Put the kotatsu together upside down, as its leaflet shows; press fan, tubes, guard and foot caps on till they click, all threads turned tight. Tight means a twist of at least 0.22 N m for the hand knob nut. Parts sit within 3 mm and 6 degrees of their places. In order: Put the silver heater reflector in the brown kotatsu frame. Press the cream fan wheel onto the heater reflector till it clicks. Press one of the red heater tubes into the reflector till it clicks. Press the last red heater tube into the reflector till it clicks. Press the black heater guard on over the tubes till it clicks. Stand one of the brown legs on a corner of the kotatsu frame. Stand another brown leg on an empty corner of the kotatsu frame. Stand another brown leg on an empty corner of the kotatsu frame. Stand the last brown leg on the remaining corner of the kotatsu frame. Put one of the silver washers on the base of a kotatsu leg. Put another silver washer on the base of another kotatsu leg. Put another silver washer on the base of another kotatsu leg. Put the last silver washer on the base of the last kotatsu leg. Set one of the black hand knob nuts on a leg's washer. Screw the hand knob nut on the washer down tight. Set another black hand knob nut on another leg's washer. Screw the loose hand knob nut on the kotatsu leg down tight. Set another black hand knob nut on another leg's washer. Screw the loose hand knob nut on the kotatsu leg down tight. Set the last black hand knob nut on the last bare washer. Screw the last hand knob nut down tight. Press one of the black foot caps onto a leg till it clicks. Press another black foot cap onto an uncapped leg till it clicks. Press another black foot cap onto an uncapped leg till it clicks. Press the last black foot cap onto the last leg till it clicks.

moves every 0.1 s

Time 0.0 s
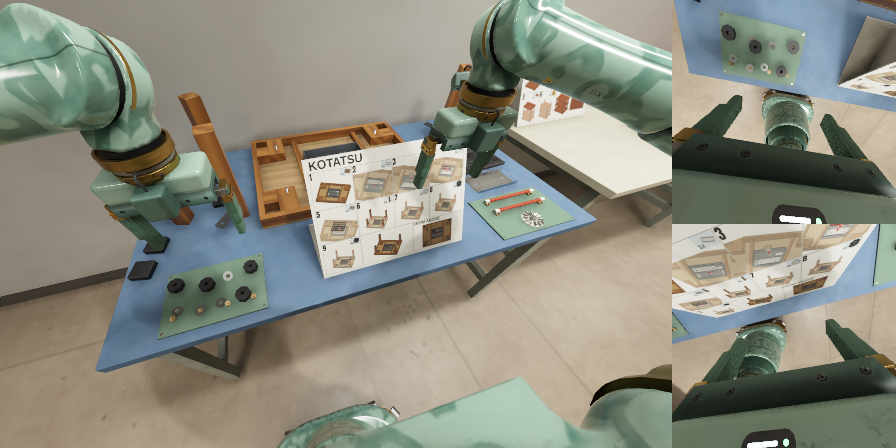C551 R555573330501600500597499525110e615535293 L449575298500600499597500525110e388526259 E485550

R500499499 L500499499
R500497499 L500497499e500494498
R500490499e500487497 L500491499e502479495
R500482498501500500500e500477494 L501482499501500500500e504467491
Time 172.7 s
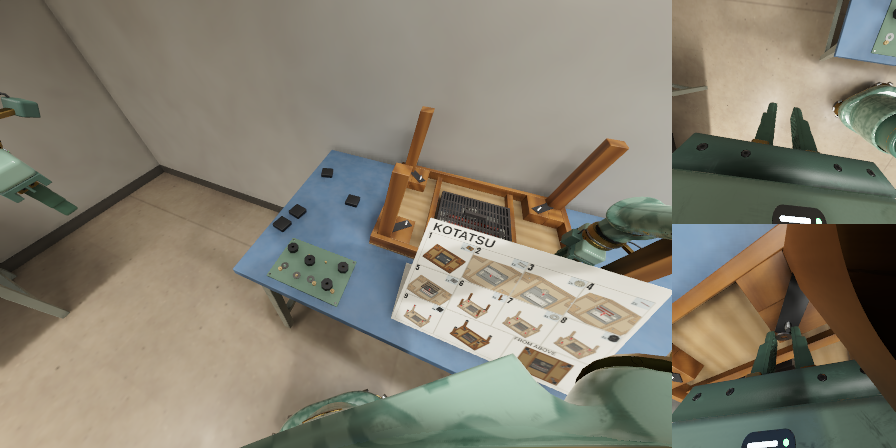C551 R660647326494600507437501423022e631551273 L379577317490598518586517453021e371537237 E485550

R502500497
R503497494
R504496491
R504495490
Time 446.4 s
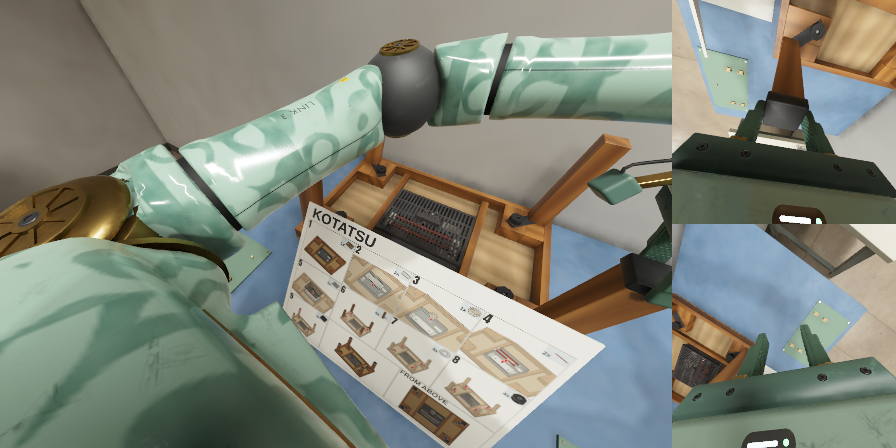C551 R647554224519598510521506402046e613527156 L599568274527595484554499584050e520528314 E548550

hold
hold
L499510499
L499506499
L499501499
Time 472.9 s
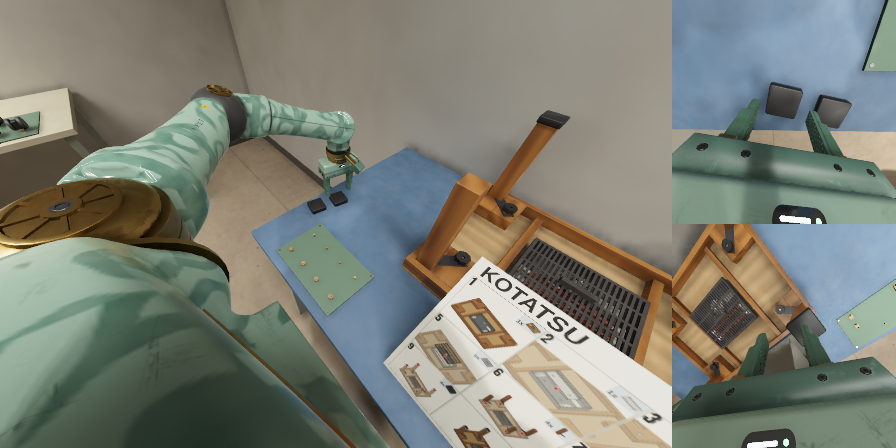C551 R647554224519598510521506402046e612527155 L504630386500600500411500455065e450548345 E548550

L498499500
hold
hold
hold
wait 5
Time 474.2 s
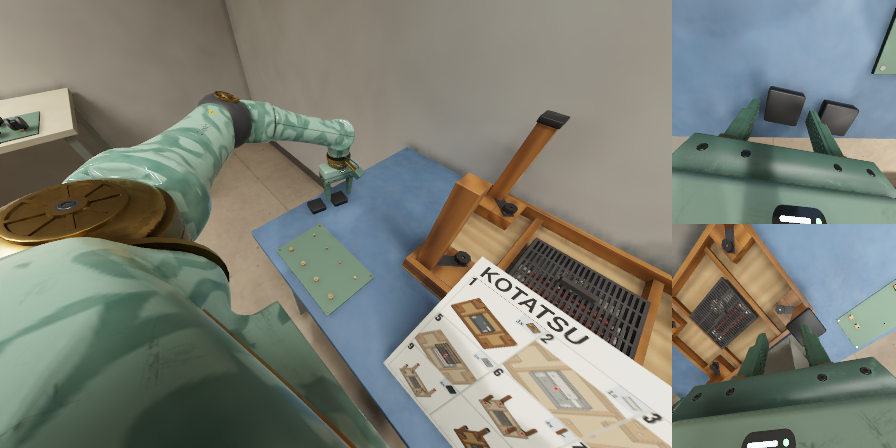C551 R647554224519598510521506402046e612527155 L504636386500600500411499455065e452550345 E548550

L500515499
L499510500
L500505500
L500502500
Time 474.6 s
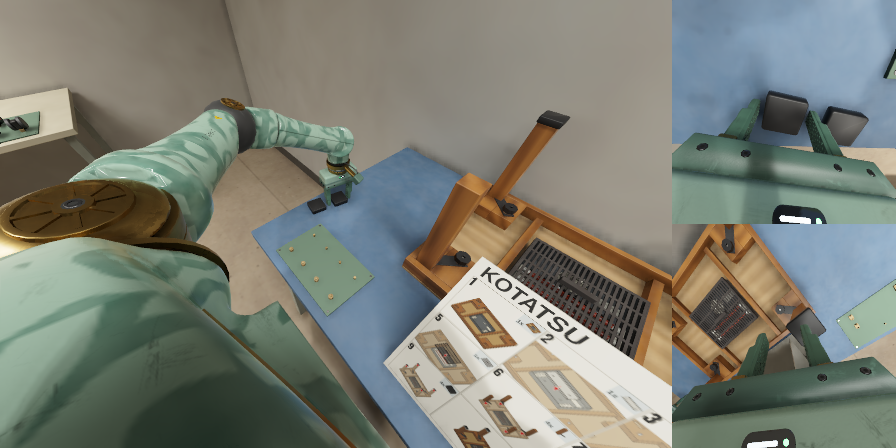C551 R647554224519598510521506402046e612527155 L504640386500600500411500455065e453553345 E548550

hold
L500500499500501500460
L500500499500501500460
L500500500500500500460
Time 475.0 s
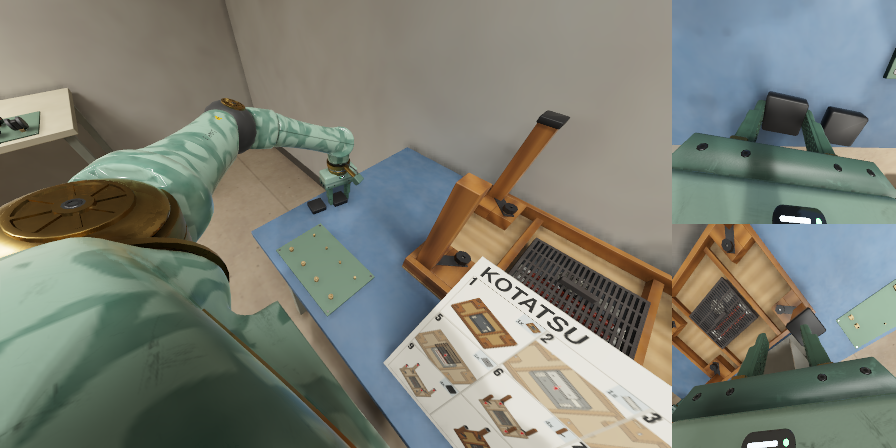C551 R647554224519598510521506402046e612527155 L504640386500600500411500455050e454553345 E548550

L500500500500500500490
L500500500500500500490
L500499500500500500490
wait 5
L499493500
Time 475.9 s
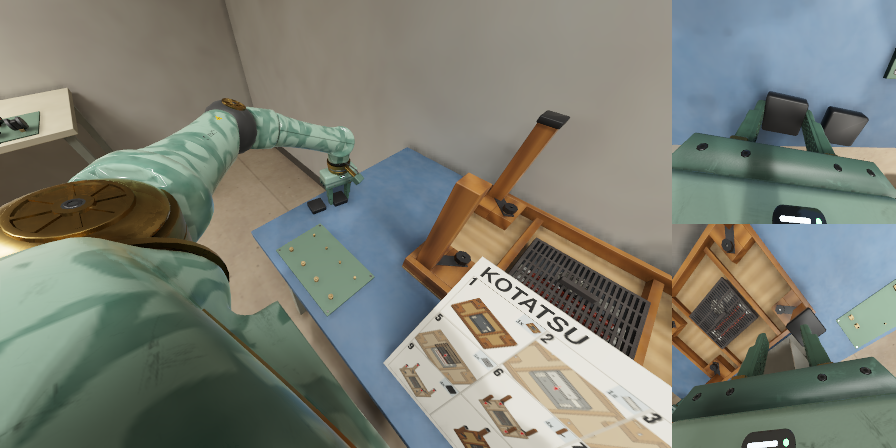C551 R647554224519598510521506402046e612527155 L504640386500600500411500455050e454553345 E548550

L499484500
L500473499
L499463499
L500448499e488475501
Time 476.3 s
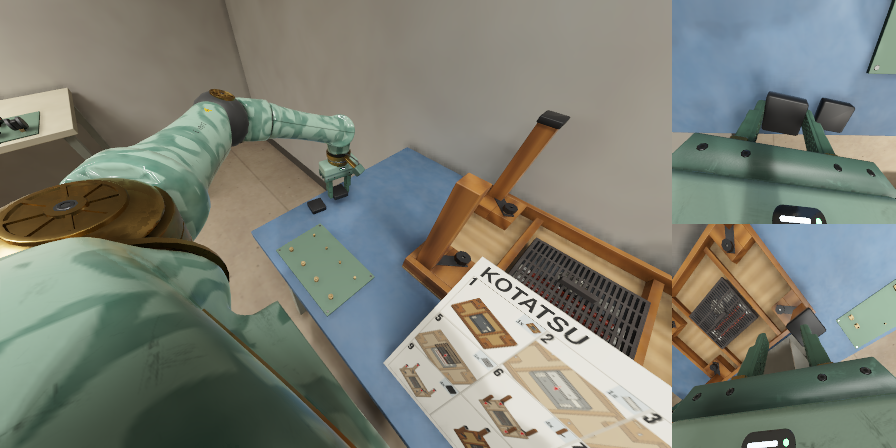C551 R647554224519598510521506402046e612527155 L504630386500600500411500455050e450549345 E548550

L502436496
L510432486500499500500
L519434476500498500500
L529444466499497500500
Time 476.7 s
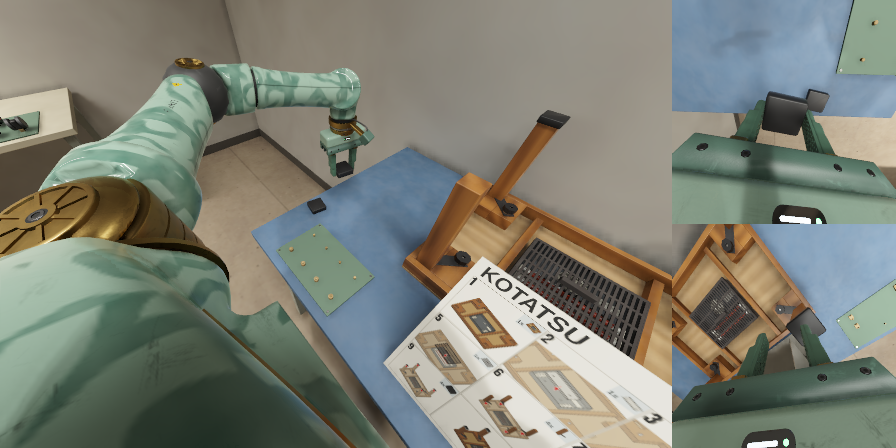C551 R647554224519598510521506402046e612527155 L507607382501600501411501454050e445538345 E548550

L535453458499496501500e517476501
L538458454499496501500e521474500
L539459453499496500500e525474499
L538461454499496500500e527473497
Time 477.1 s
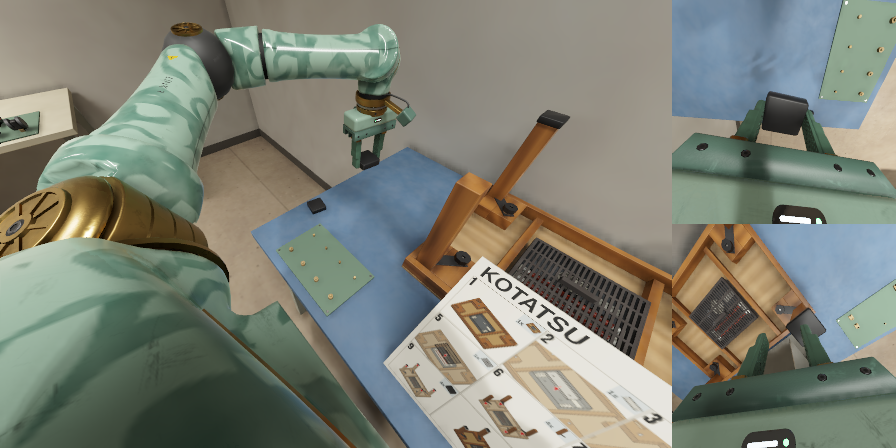C551 R647554224519598510521506402046e612527155 L521587365500600501414501450050e453528345 E548550

L538461454499496500500e532471496
L539460453499496500500
L538461454499496500500
L538460454499495500500
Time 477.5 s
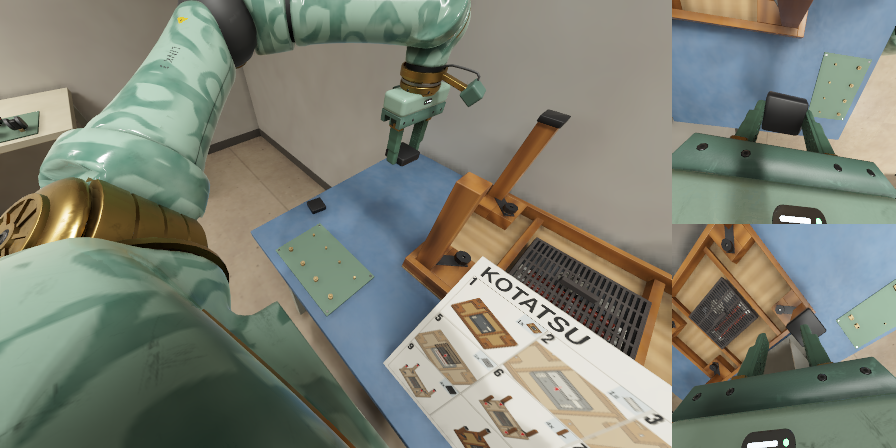C551 R647553224519598510521505402046e612527155 L539569344500600500417500444050e466515341 E548550

L538460454499495500500
L538461454500496500500
L537463455500496500500
L533473460
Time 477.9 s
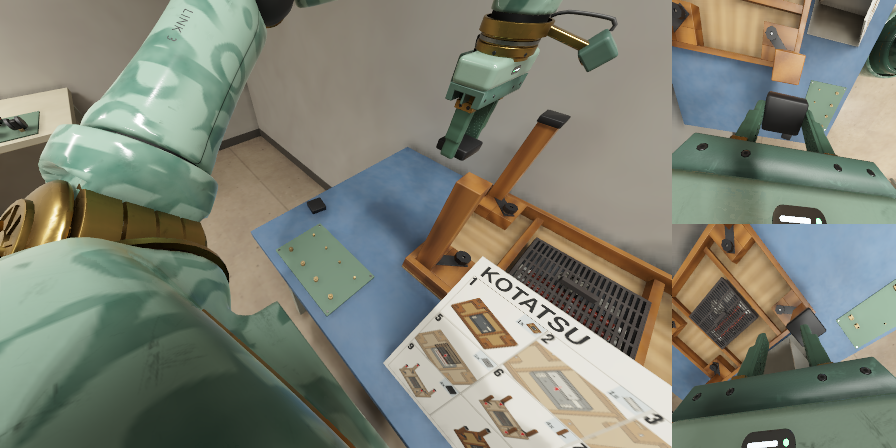C551 R647553224519598510521506402046e612527155 L554553325499600500421500438050e483503332 E548550

L526487468500497499500
L516509480
L508525491
L502528497
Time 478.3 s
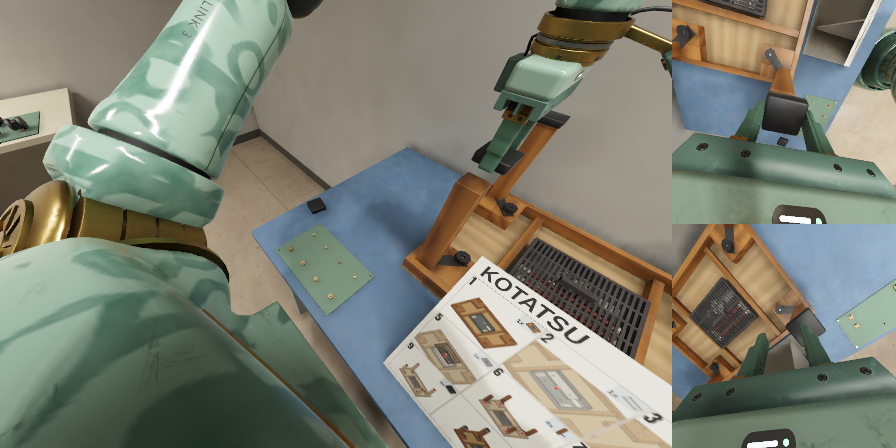C551 R647553224519598510521506402046e612527156 L562555316500600500423500436050e491503328 E548550

L500520499e500508505
L499510500e499502502
hold
hold
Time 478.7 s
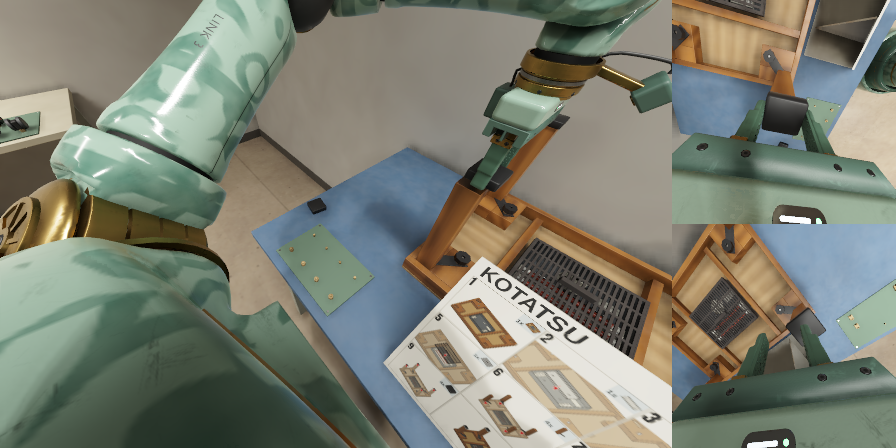C551 R647554224519598510521506402046e612527156 L563561316500600500423500436050e491505329 E548550

hold
hold
hold
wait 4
L498502502
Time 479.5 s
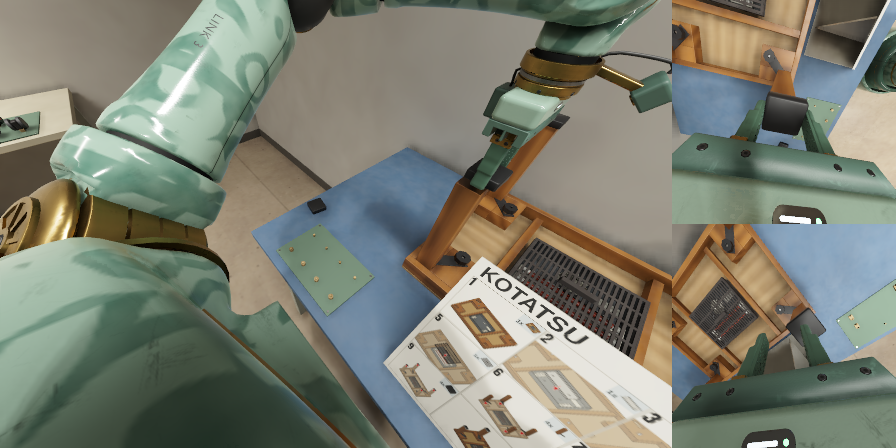C551 R647554224519598510521506402046e612527155 L563561316500600500423500436050e491505329 E548550

L497504504499500501500
L496506506499501501500
L496507507500501501500
L497509504
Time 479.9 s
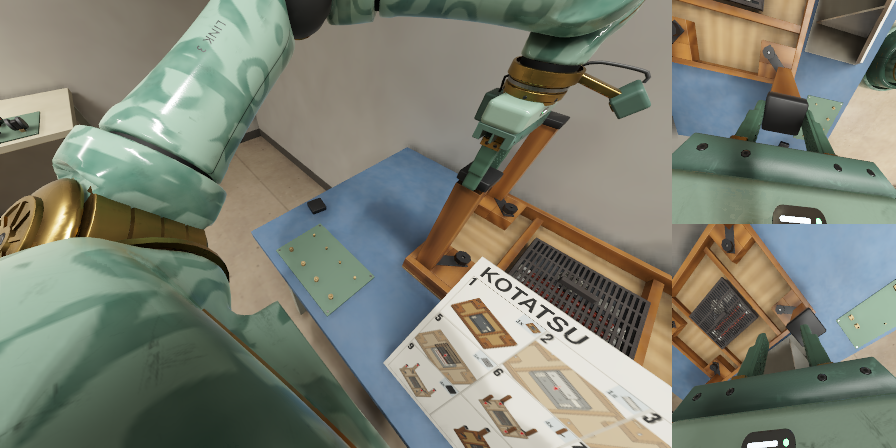C551 R647554224519598510521506402046e612527155 L561564319499600500422499437050e490507330 E548550

L498509501
L499508500
L500506500
hold
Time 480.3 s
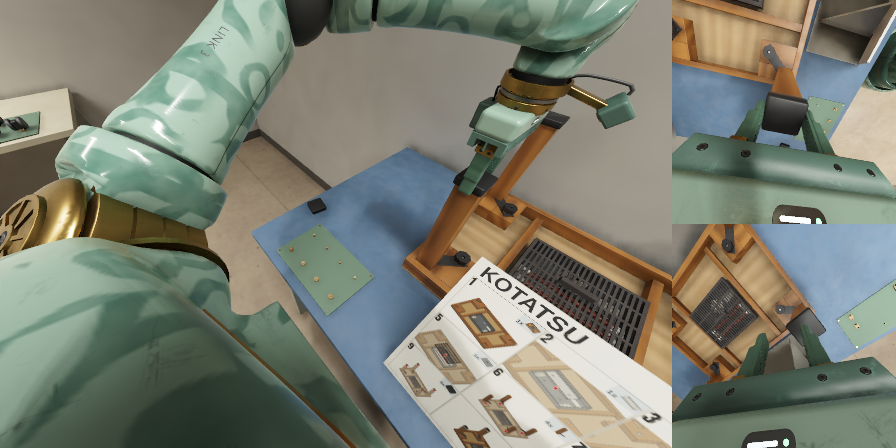C551 R647554224519598510521506402046e613527156 L561566319500600500422499437050e490508332 E548550

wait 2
L499507499
L499511499
L499515500
L499511500
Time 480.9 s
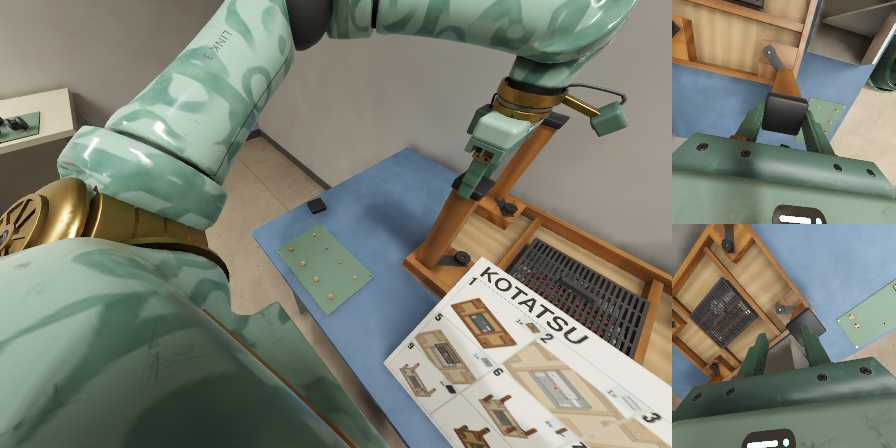C551 R647554224519598510521506402046e612527156 L561569319500600500423500437050e490510332 E548550

L498510500
hold
hold
hold
L498507500
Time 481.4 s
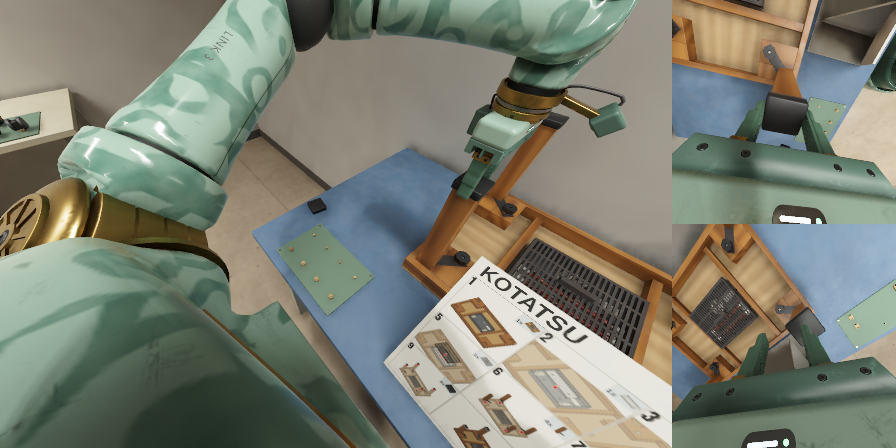C551 R647554224519598510521506402046e613527156 L562569319500600500423500437050e491510332 E548550

L498503500
L498500500
L498497500
hold
hold
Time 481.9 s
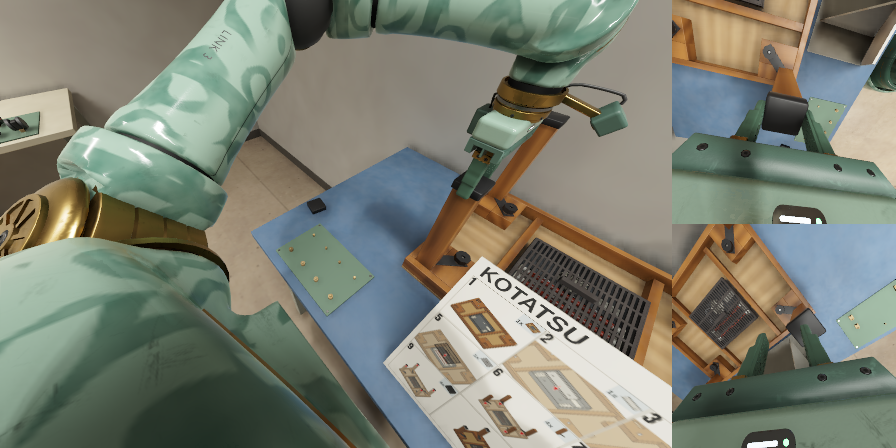C551 R647554224519598510521506402046e612527155 L561568319500600500423500437050e490509332 E548550

L498496500499500501512
hold
hold
hold
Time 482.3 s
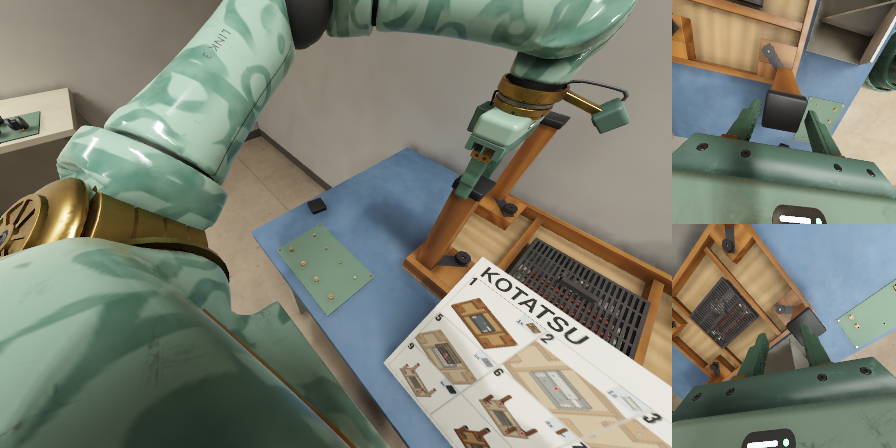C551 R647554224519598510521506402046e612527155 L561568319499600499423499437062e490509332 E548550

L500500499
hold
hold
hold
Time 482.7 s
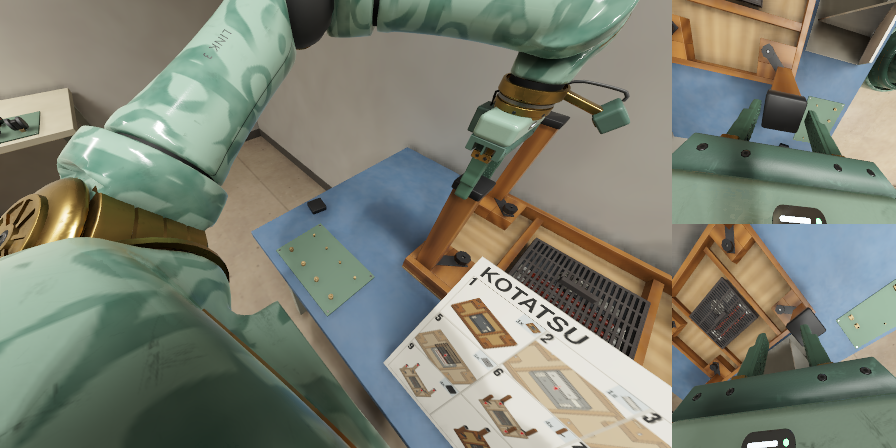C551 R647554224519598510521506402046e612527155 L561568319499600499423498437062e490509332 E548550

L500491500
L500482500501500499500
L498476501501499499500
L492479505501496500500
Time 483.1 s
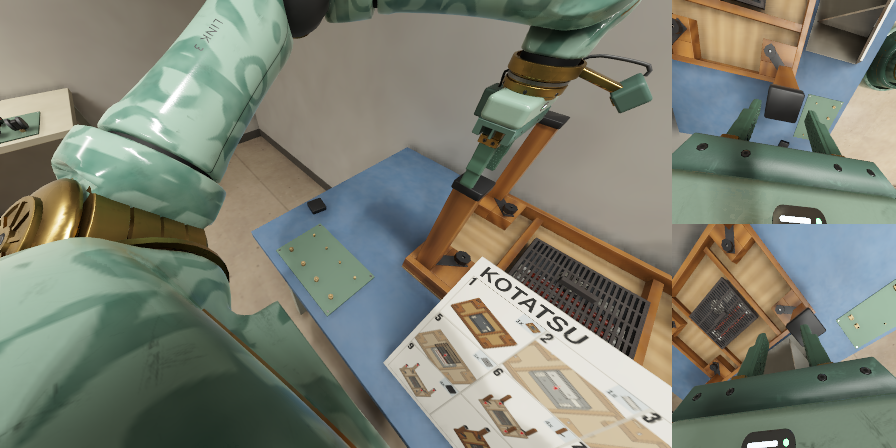C551 R647554224519598510521506402046e612527156 L561562319499600500423500437062e490506331 E548550

L482496514501490502500
L470517523502485503500
L461530531503480503500
L456534534503478504500e466509515
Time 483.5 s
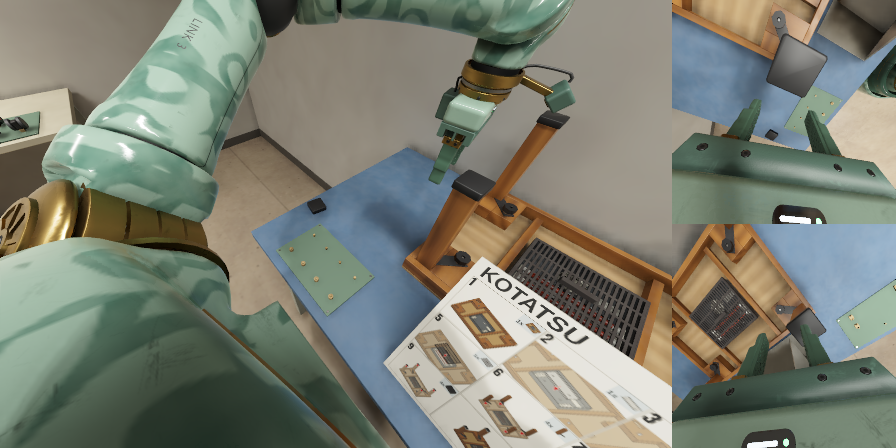C551 R647554224519598510521506402046e612527155 L548568330495600503440500420062e480507335 E548550

L453537536503477505500e467510513
L453537535502477505500
L454537535502476505500
L454536535502476506503e469524512
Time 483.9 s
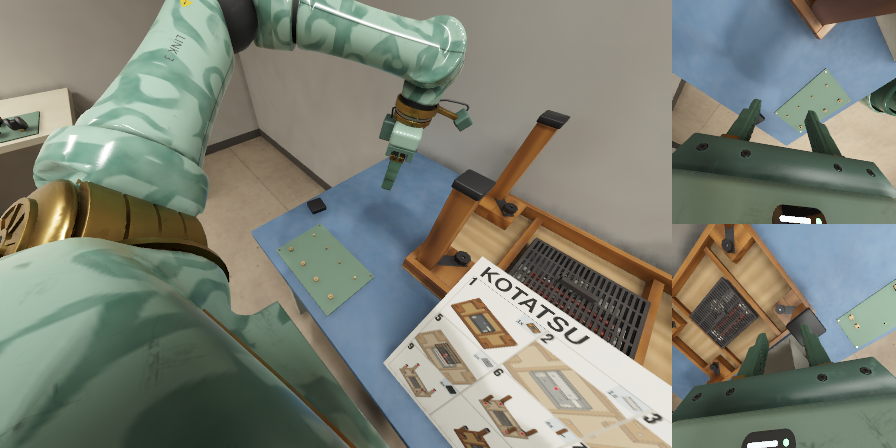C551 R647554224519598510521506402046e612527155 L529583345487599503470499404062e466512340 E548550

L454536534501477506500e471528511
Re500500501 L454536534501477506500e471531509
L454537534501477506500
L455536534500477505500
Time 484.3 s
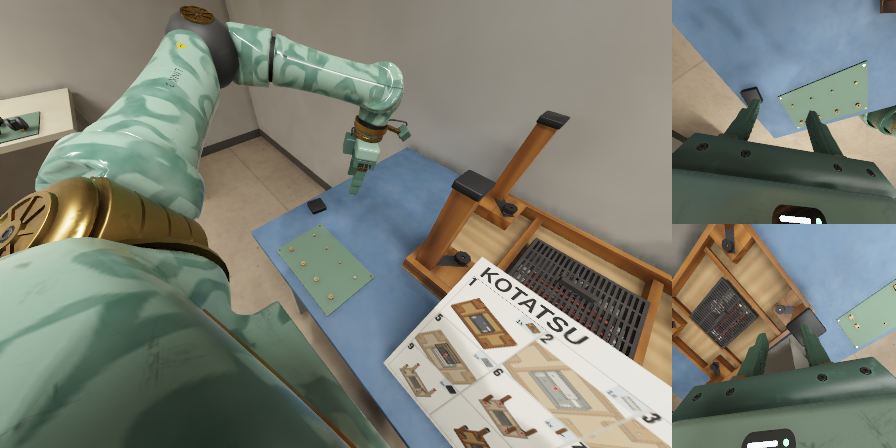C551 R647554224519598510521506402046e613527155 L510599359479598498504499400065e455525344 E548550

L454536533500477505500
L455535533500477505500e483526502
L457535532499478505500e486528501
L461534529499480505500
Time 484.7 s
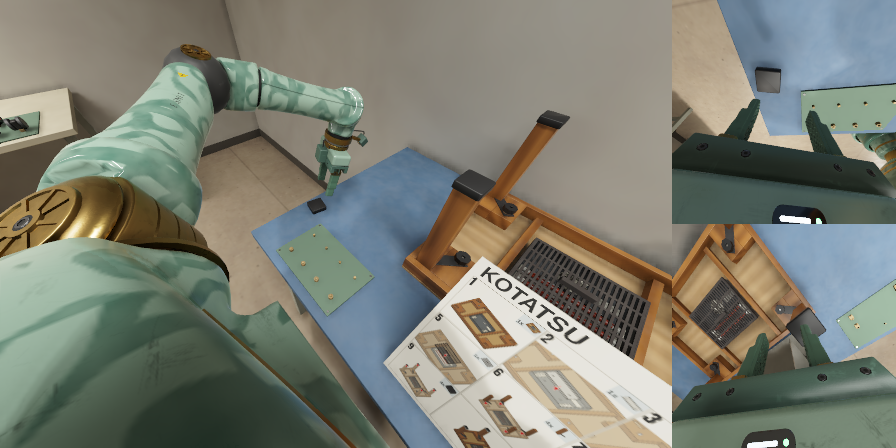C551 R647554224519598510521506402046e612527155 L492614373474596489536499407065e448535345 E548550

L472534520500486503500
L483536512500492502500
L493531505500497501500
L499524502
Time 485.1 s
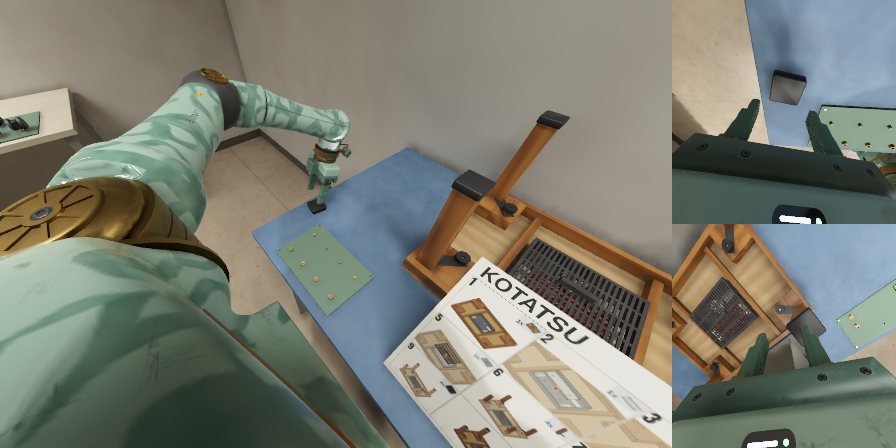C551 R647554224519598510521506402046e612527155 L485628377472595485546499411065e449542345 E548550

L501512500
L501504500
hold
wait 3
L501499499
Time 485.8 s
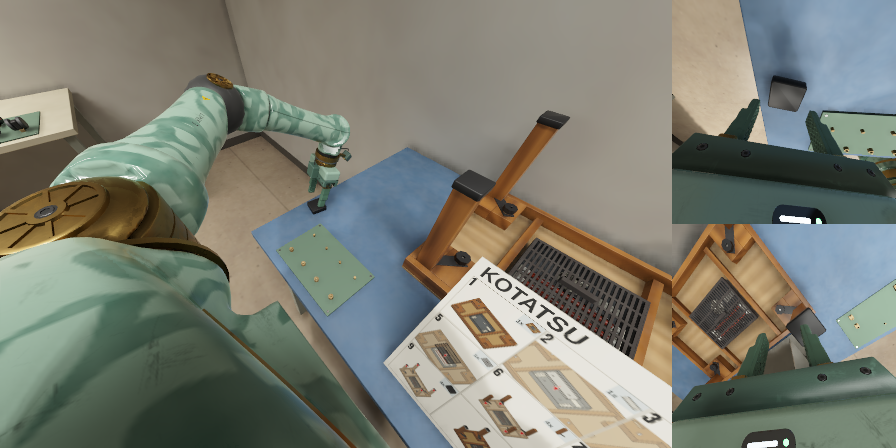C551 R647554224519598510521506402046e612527155 L485630377472595485545500411065e451544345 E548550

hold
hold
hold
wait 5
L499507499500499499500
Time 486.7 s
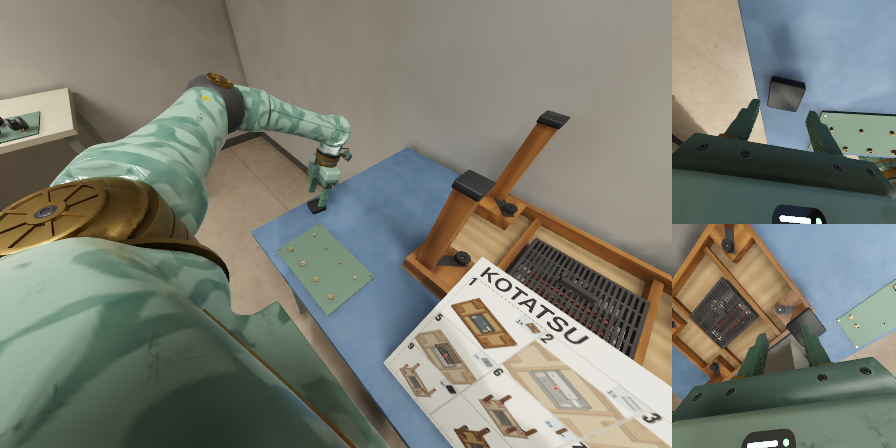C551 R647554224519598510521506402046e612527155 L486630377472595485545500411065e451544345 E548550

L498514499
L498518500
L499517500501500500500
L500514500
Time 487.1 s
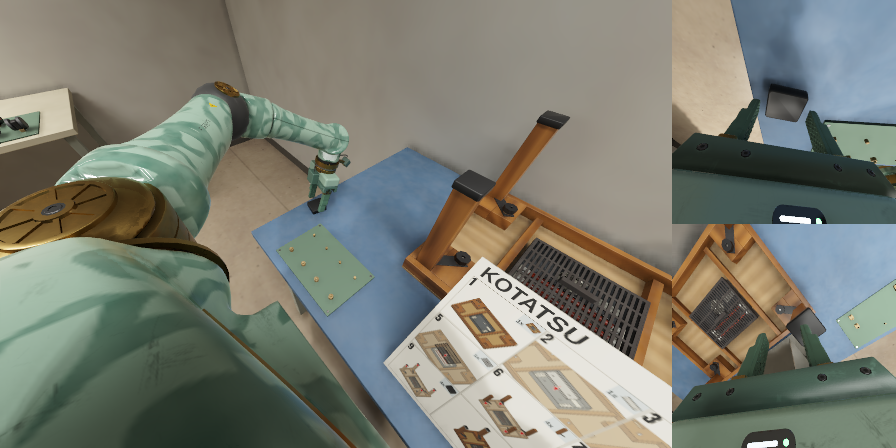C551 R647554224519598510521506402046e612527155 L485636377473595485546500411065e452547345 E548550

L500510499
hold
hold
hold
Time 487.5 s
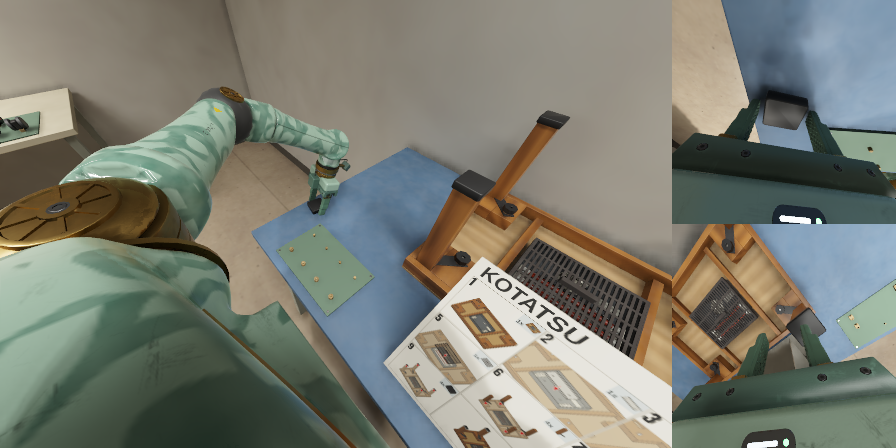C551 R647554224519598510521506402046e612527155 L485639377473595486546500411065e453549345 E548550

L499500500500500500460
L500500500500500500460
L500500500500500500460
L500500500500500500490
L499500500500500500490
L499500500500500500490
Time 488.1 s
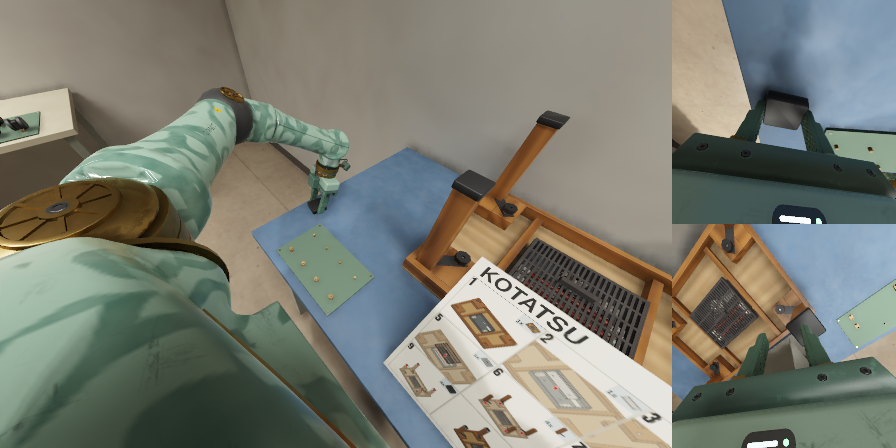C551 R647554224519598510521506402046e612527156 L485639377473595486546500411050e453549345 E548550

hold
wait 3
L500492499
L500482499
L500466500e489481500
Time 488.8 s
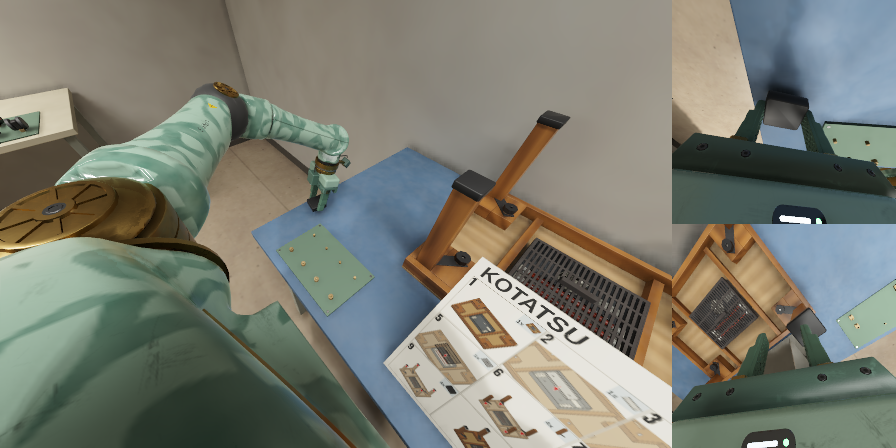C551 R647554224519598510521506402046e612527155 L485634377473595486546500411050e451547345 E548550

L498454500500501500500e487476500
L495444503499507500500
L491439508499516500500
L484436514500528501500
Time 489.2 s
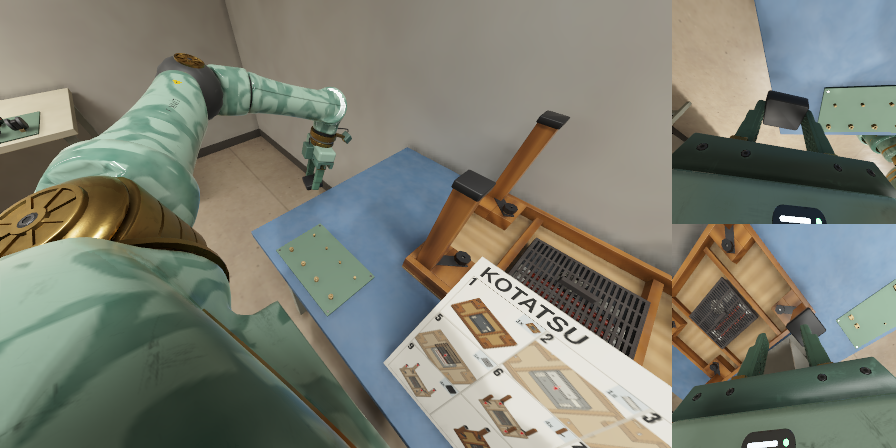C551 R647554224519598510521506402046e613527155 L483611380472596490532500405050e444537344 E548550

L479435519500537501500
L477434522500543501500
L476433523501545501500
L476433524501545502500
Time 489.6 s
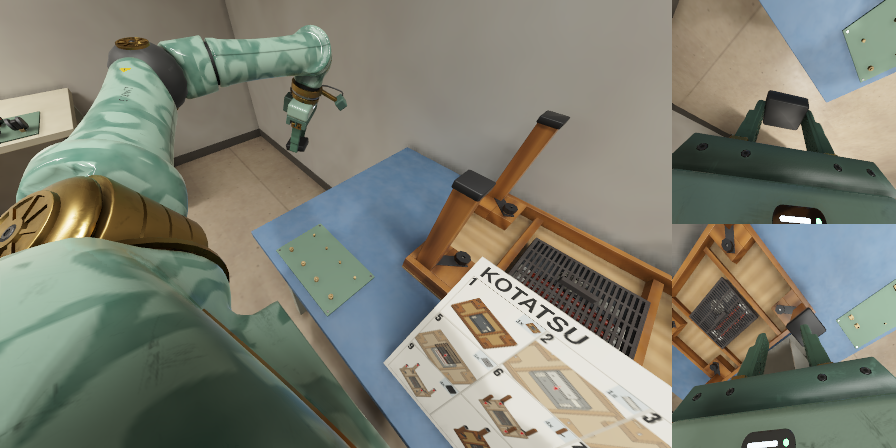C551 R647554224519598510521506402046e613527155 L475588387471596506480500402050e433532341 E548550

L477432524501545502500
L478434522501544501500
L479437521501542501500
L484452516501532501500
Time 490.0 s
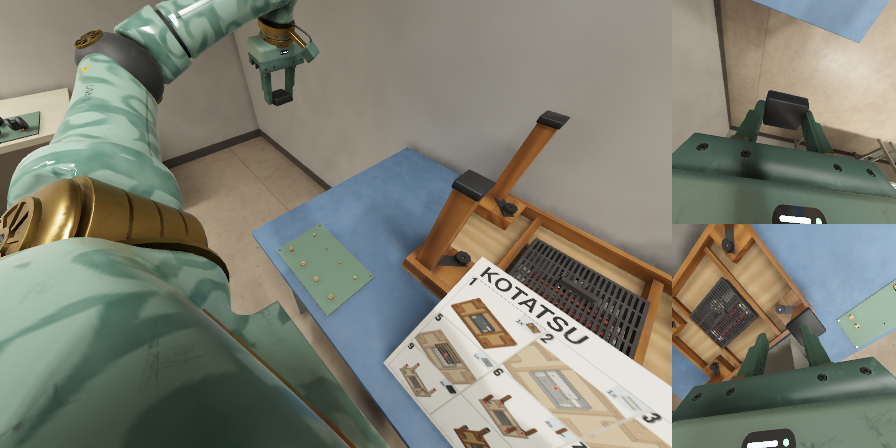C551 R647554224519598510521506402046e613527156 L466558398481595524423501437050e426530338 E548550

L490468510501521501500
L495484505500511501500
hold
hold
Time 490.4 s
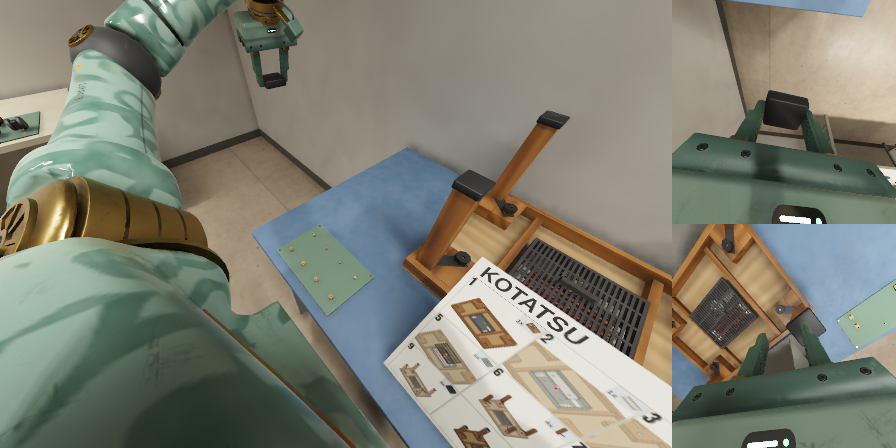C551 R647554224519598510521506402046e613527155 L464553400484595526415500448050e426528338 E548550

hold
B501497496
B503490483
B505480466
B507471450
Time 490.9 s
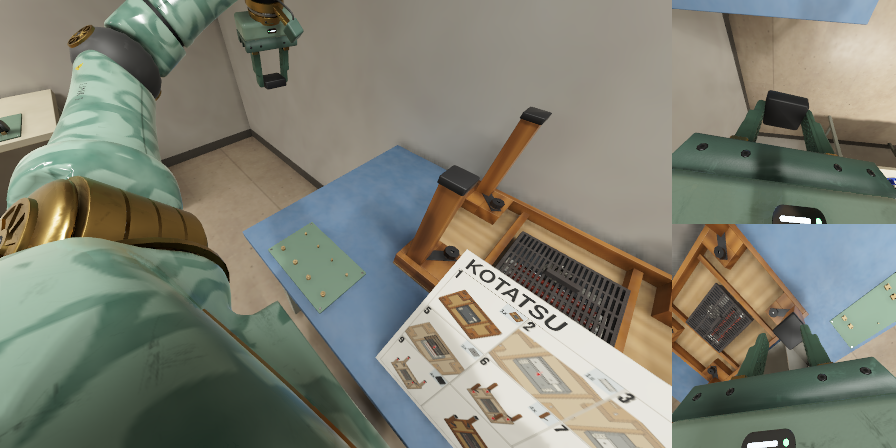C551 R648553224519598509521505402046e613527155 L464553400484595526415500448050e427528337 E548550

B508464438
B508461433
B508461434
B508466443
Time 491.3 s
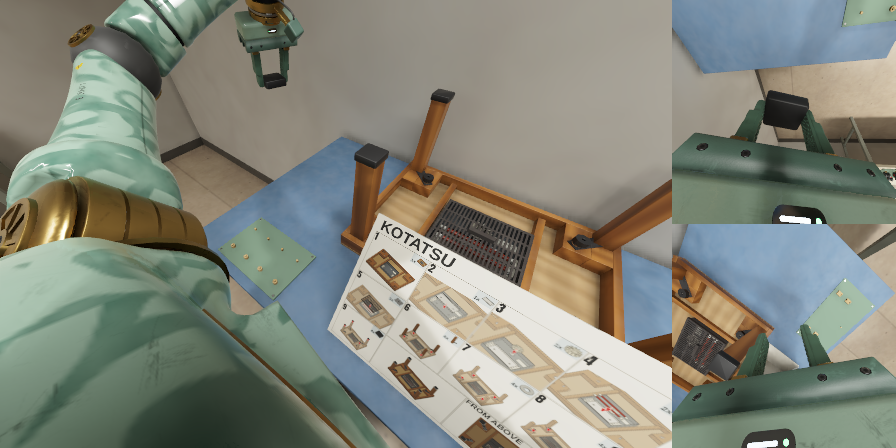C551 R647554224519598510521506402046e613527152 L464553400484595526415500448050e430528338 E548550

B506473454
B504483472
L496501501 B503492485
B505492484
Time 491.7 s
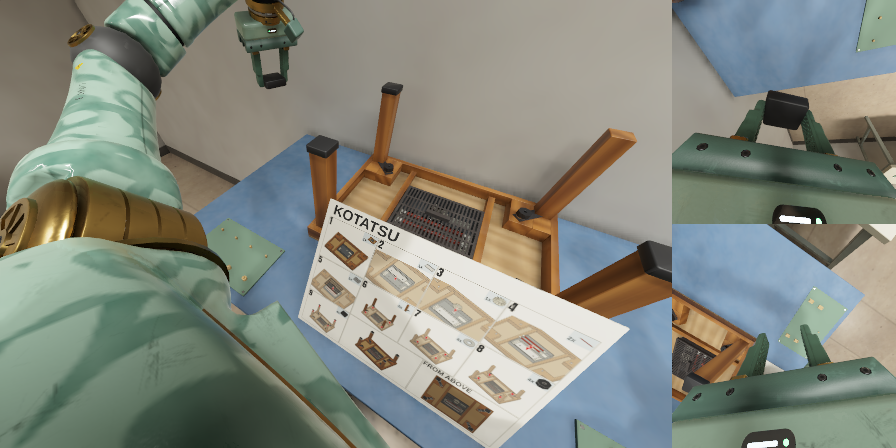C551 R647554224519598510521506402046e612527156 L464552400484595526415500448050e426528338 E548550

B509485470
B514476454
B517471442
B519467434
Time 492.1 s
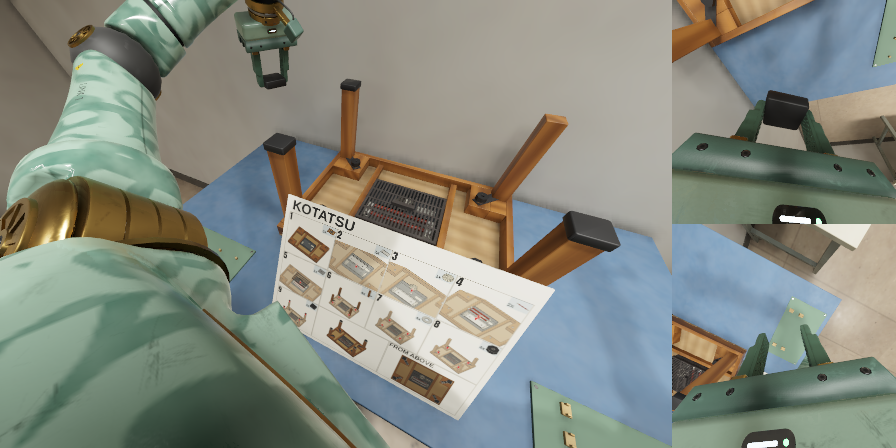C551 R647554224519598510521505402046e612527156 L464553400484595526415500448050e425528338 E548550

B519466433
B518468438
B515474449
B512482463
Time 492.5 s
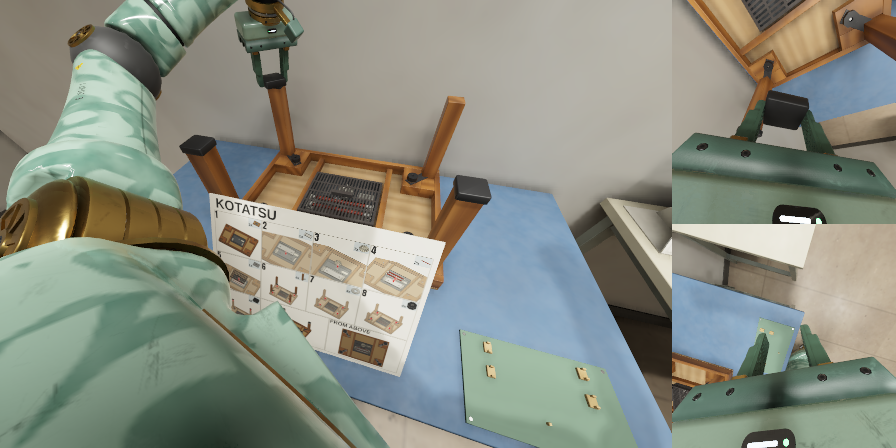C551 R647554224519598510521506402046e612527156 L464552400483595526415499448050e425528338 E548550

B506491482
B504496491
B506495488
B510492477
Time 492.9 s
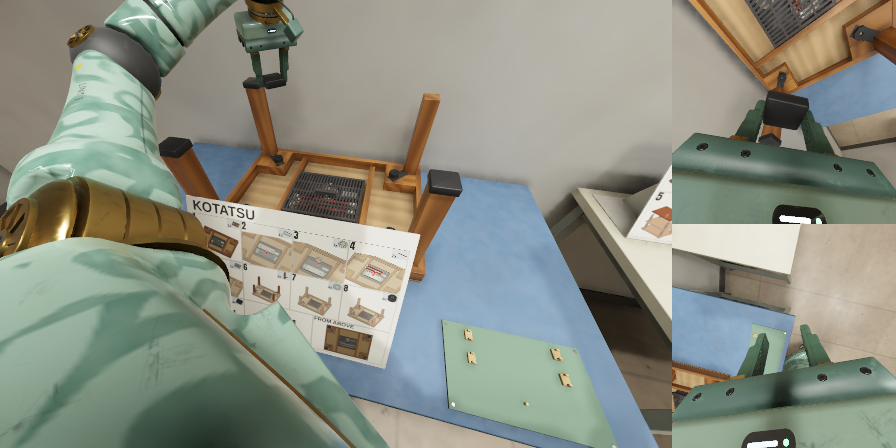C551 R648553224519598510521506402046e614527155 L464553400484595526415500448050e427528337 E548550

B515488467
B518485459
B521482454
B522481451
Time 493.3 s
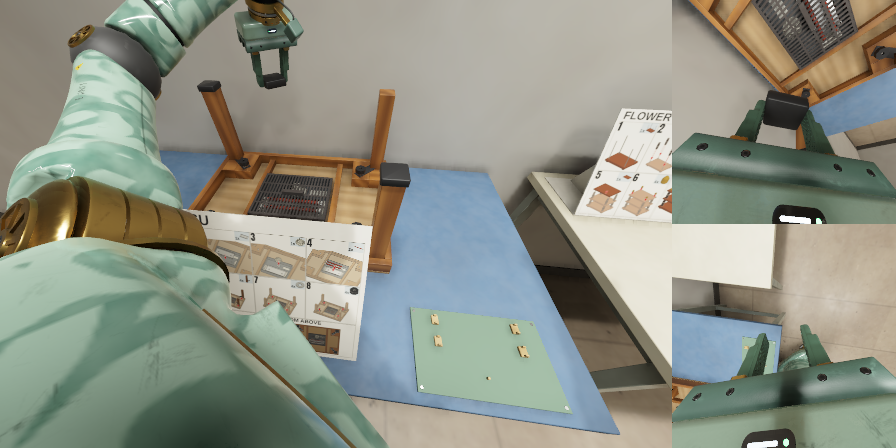C551 R647554224519598510521505402046e613527155 L464553400484595526415500448050e426528338 E548550

B523481449
B522481450
B521483454
B518486461
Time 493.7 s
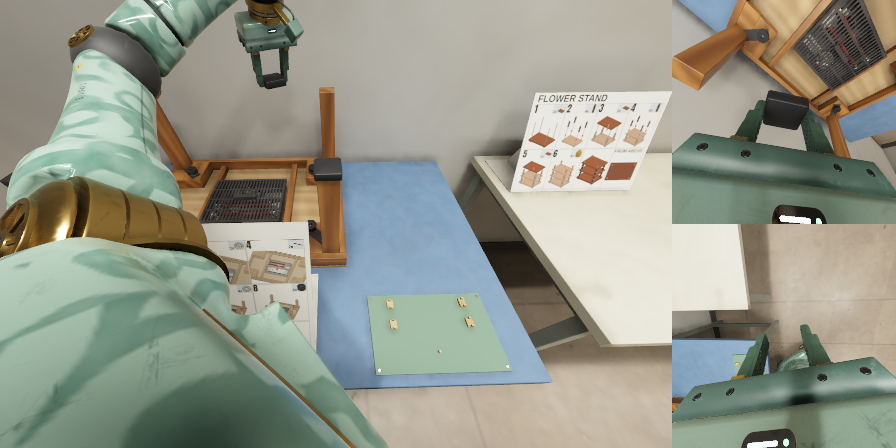C551 R647554224519598510521506402046e612527156 L464553400484595526415500448050e425528338 E548550

B514489470
B509492480
B504496490
hold
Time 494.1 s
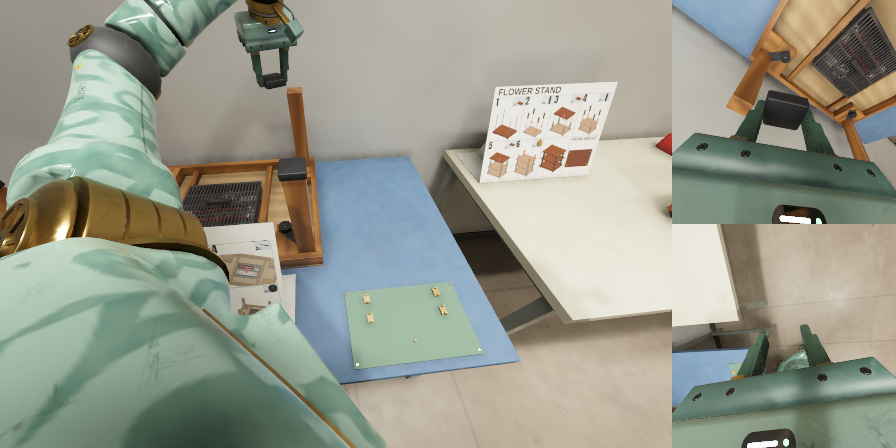C551 R647554224519598510521506402046e612527156 L464553400484595526415500448050e425528338 E548550

hold
hold
hold
hold
